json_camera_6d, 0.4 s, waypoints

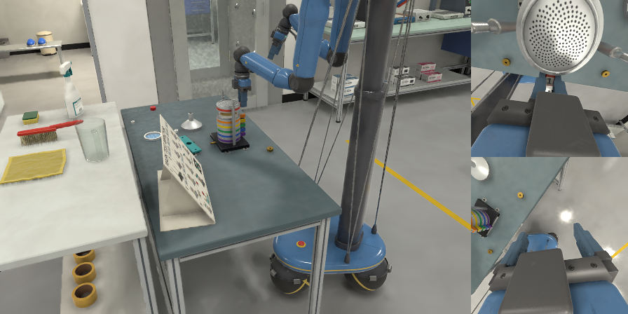R 197 -532 1994, -31 77 56, 36 -45 82, 93. L 33 -247 1773, 2 88 48, -35 -45 82, 17. Base. Camera 822, -2 -88 -48
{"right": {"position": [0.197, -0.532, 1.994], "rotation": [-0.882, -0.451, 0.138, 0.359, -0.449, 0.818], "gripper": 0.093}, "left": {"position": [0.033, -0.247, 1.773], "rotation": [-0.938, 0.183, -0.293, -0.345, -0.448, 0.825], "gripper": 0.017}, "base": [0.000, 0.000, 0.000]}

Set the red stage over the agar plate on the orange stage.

{"right": {"position": [0.196, -0.531, 1.994], "rotation": [-0.885, -0.444, 0.143, 0.362, -0.460, 0.811], "gripper": 0.093}, "left": {"position": [0.033, -0.229, 1.782], "rotation": [-0.942, 0.177, -0.286, -0.335, -0.446, 0.830], "gripper": 0.000}, "base": [0.000, 0.000, -0.001]}
